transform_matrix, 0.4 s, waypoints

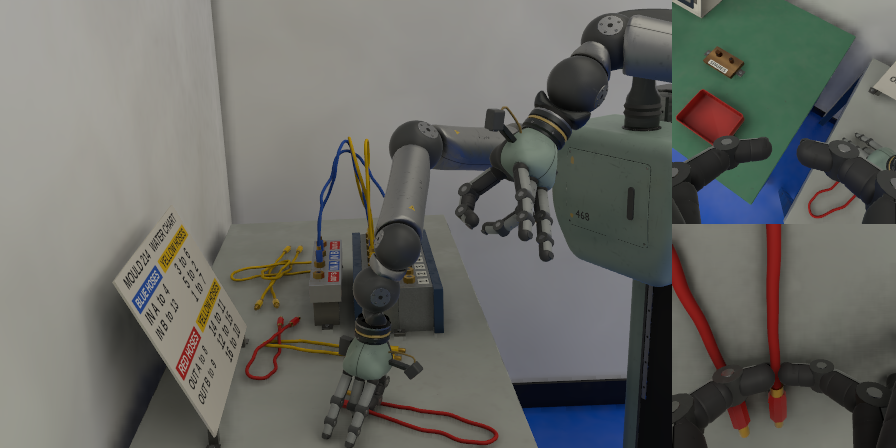R 643 -37 2, 11 -6 -99, 85 52 6, 1, tips 0 -16 128, 23 94 136, 0 4 130, -23 88 140. L 623 244 403, 70 0 -71, 0 -100 0, 17, tips 0 18 129, 23 -102 129, 0 -16 130, -23 -103 129. Base. Camera 1237 1028 726, -44 -85 -30, -88 48 -5
right matrix: -0.509 0.854 0.105 0.643 0.854 0.516 -0.063 -0.037 -0.108 0.057 -0.992 0.002; gripper: 0.001; thumb: 0.000 -0.016 0.128; index: 0.023 0.094 0.136; middle: 0.000 0.004 0.130; ring: -0.023 0.088 0.140
left matrix: 0.710 0.000 0.705 0.623 0.002 -1.000 -0.003 0.244 0.705 0.003 -0.710 0.403; gripper: 0.017; thumb: 0.000 0.018 0.129; index: 0.023 -0.102 0.129; middle: 0.000 -0.016 0.130; ring: -0.023 -0.103 0.129
base: 0.000 0.000 0.000

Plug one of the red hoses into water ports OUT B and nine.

right matrix: -0.510 0.854 0.101 0.642 0.853 0.517 -0.067 -0.038 -0.109 0.052 -0.993 0.035; thumb: 0.000 0.003 0.116; index: 0.023 0.090 0.139; middle: 0.000 -0.022 0.107; ring: -0.023 0.083 0.143
left matrix: 0.706 0.001 0.708 0.623 0.002 -1.000 0.000 0.244 0.708 0.002 -0.706 0.403; index: 0.023 -0.102 0.130
base: 0.000 0.000 0.001
